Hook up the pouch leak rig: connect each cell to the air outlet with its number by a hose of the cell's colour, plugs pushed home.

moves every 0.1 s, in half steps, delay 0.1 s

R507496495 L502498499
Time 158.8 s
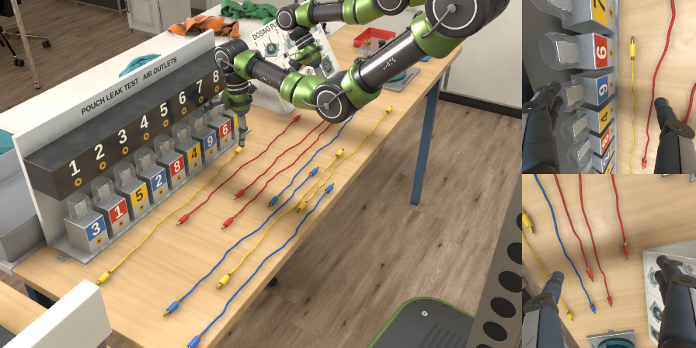C535 R533707662500600500424500564126t500425646i512574647m488574647e590620631 L468706606463588531567548444126t500575645i512426647m488426647e544652542

hold
hold
hold
hold
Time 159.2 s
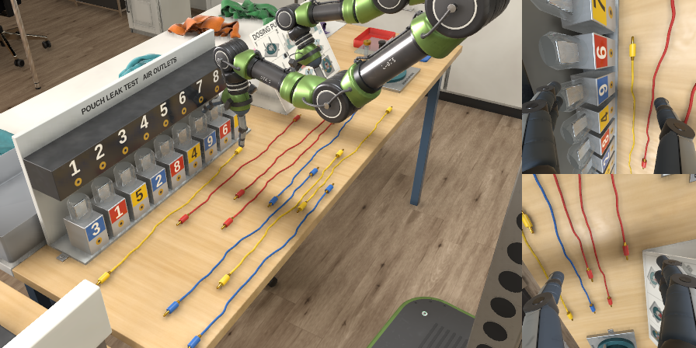C535 R533707662500600500424500564126t500425646i512574647m488574647e589619631 L468706606463588531567548443126t500575645i512426647m488426647e544652542

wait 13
R506496498501500502500t500501500i500499500m500499500e504510499 Lt500499500i500501500m500501500
R496496506505500509500t500509500i500491500m500491500e511532494 L502496499503500503500t500491500i500509500m500509500
R482498515513502517500t500512500i500488500m500488500 L501492497505500507500t500488500i500512500m500512500
R468498524521504528500t500511500i500489500m500489500 L506492493508500510500t500489500i500511500m500511500
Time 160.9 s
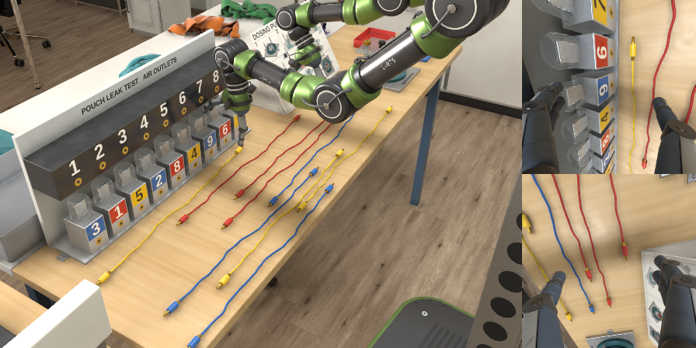C535 R532707662498600501424498564120t500430646i512568647m488568647e590621631 L468706606463587531567549444121t500570646i512432647m488432647e544652542

R462498529526504537500t500510499i500490499m500490499 L511490490509500512500t500489500i500511500m500511500
R468498529531504544500t500511500i500489500m500489500 L519488482509500512500t500489500i500511500m500511500
R481498524534504547500t500511500i500489500m500489500 L525486476509500514500t500489500i500511500m500511500
R509500514536504546500t500512500i500488500m500488500 L536482465511500517500t500489500i500511500m500511500
